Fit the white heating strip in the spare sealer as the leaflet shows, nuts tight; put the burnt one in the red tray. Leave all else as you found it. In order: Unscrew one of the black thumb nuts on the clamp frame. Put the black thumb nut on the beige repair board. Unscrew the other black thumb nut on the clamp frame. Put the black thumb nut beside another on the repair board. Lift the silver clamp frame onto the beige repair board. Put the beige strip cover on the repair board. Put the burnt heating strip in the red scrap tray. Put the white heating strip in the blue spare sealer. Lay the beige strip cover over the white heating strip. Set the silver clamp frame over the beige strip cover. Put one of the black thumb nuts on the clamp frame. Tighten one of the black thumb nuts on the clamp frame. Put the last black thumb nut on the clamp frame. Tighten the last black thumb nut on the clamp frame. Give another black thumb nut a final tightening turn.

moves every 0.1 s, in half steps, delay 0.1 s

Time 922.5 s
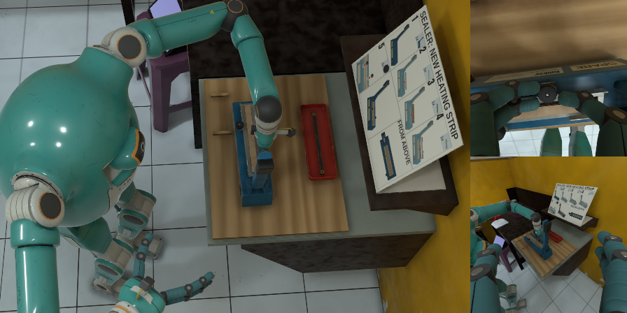C563 R479817354554529579582503443126t500425646i512574647m488574647e407862315 L533931475500600500492500400020t500519629i512482631m488482630e508861545

Lt500497500i500501500m500505500
Lt500502500m500501500
Lt500494497i500506497m500506497
Lt500487492i500512493m500511493
L500500500500506500500t500482488i500516490m500516490
L500500500500530500500t500483489i500516491
L500500500500558500500t500482488i500518490m500517490
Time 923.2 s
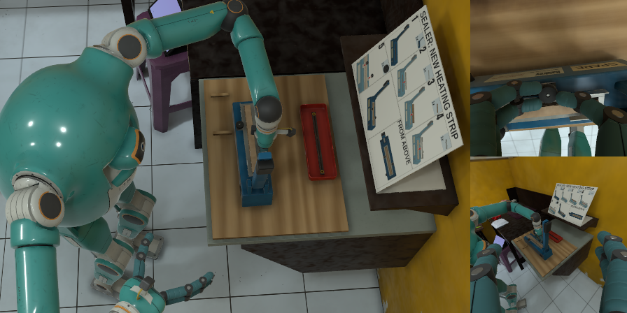C563 R479817355554529579582503443126t500425646i512574647m488574647e407862315 L533931475500600500488500401016t500517629i512484631m488485631e508861545

L500500500500570500500
L498500500500572500500
L498500500500572500500
L498500500500574500500
L498500500500574500500
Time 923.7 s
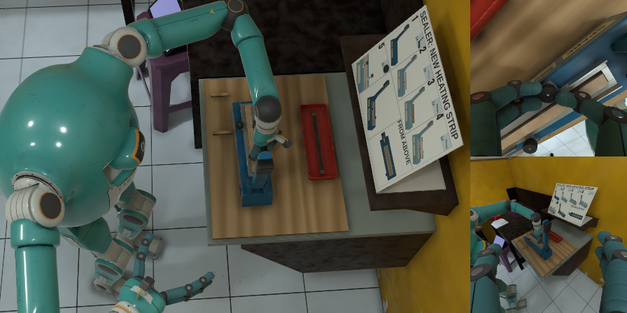C563 R479817354554529579582503443126t500425646i512574647m488574647e407862315 L533931475500600500435500424016t500517629i512484631m488485631e508860545

L498500500500574500500
L498500500500574502500e502488500
L498500500500572502500
L498500500498572500500
L498500500498574500500
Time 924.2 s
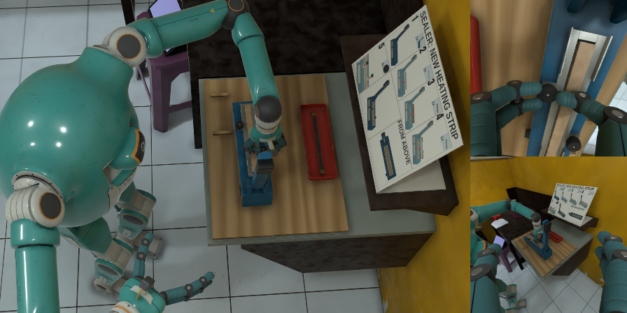C563 R479817355554529579582503443126t500425646i512574647m488574647e407862315 L533931476500600500402500483016t500517629i512484631m488485631e508858545

L498500500500574500500
L498500500500568500500
L498500500500544500500
hold
hold
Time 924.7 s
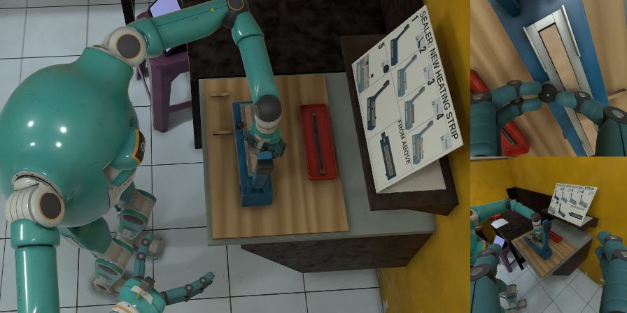C563 R479817354554529579582503443126t500425646i512574647m488574647e407862315 L533931476500600500408500540016t500517629i512484631m488485631e508858545

hold
Lt500490495i500510495m500509495
L498500500500498500500t500500499i500501500m500501500
L498500500500500500500t500502500i500499500m500499500
L498498500t500503500i500497500m500497500
L498482500500502502500t500504501i500496500m500496500
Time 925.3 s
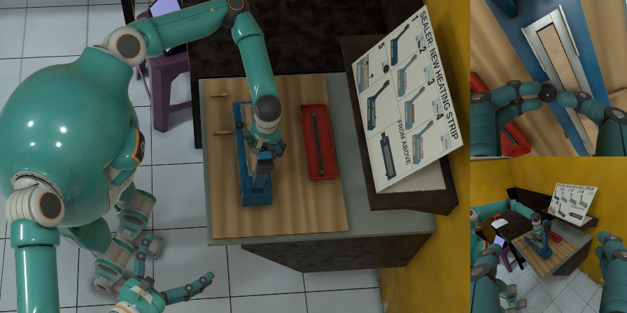C563 R479817355554529579582503443126t500425646i512574647m488574647e407862315 L533930476500600500409500541017t500518628i512483631m488484631e508858545

L500462500500502500500t500508500i500492499m500491499
L500446500497500488500t500514502i500485501m500484501
L499440502494498481500i500487501m500486501
L497440503490498476500m500491501
L498444500489498470500i500497500
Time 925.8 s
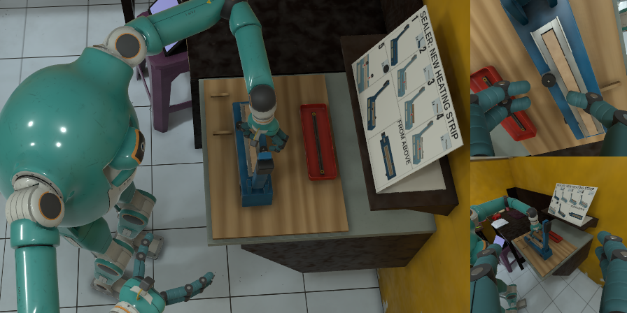C563 R479817354554529579582503443126t500425646i512574647m488574647e407862315 L533918476510599496409510541046t500532631i512469632m488469632e507852548

L498446500488496468500
L496446501489496470500
L496446501489498472500
L498450500489498472500
L498464500493498479500
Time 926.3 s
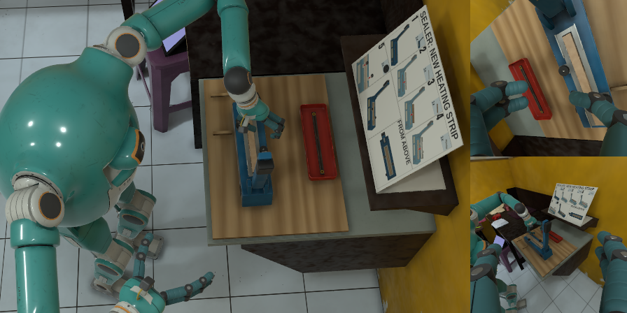C563 R479817354554529579582503443126t500425646i512574647m488574647e407862315 L533903476538592487416540536049t500534631i512467632m488467632e501844557

L498476500495500487500
L500488500496500493500
hold
hold
hold
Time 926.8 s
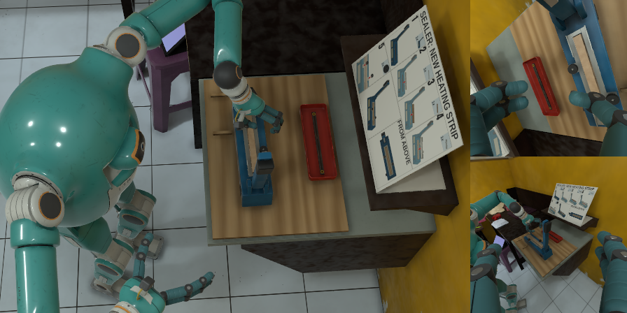C563 R479817355554529579582503443126t500425646i512574647m488574647e407862315 L533898476547587484420549534049t500534631i512467632m488467632e498842560

hold
hold
hold
hold
hold
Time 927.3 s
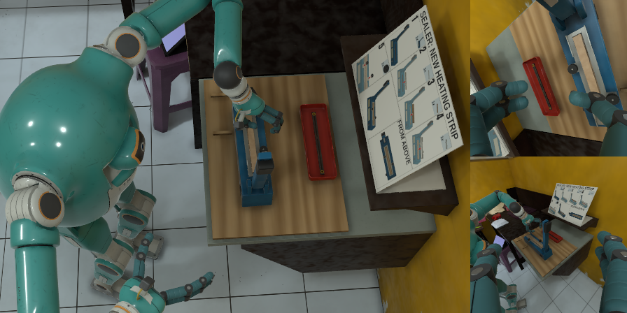C563 R479817355554529579582503443126t500425646i512574647m488574647e407862315 L533898476546587484420549534049t500534631i512467632m488467632e498842560

hold
hold
hold
hold
hold
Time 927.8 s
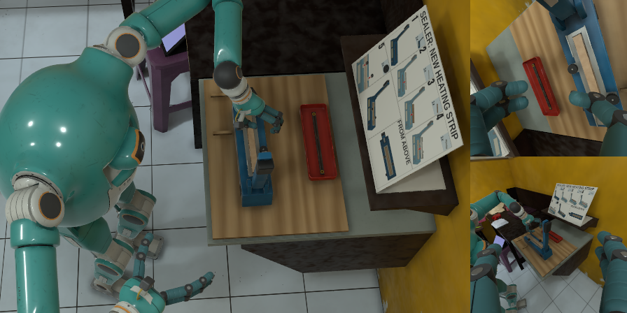C563 R479817355554529579582503443126t500425646i512574647m488574647e407862315 L533898476546587484420549534049t500534631i512467632m488467632e498842560

done
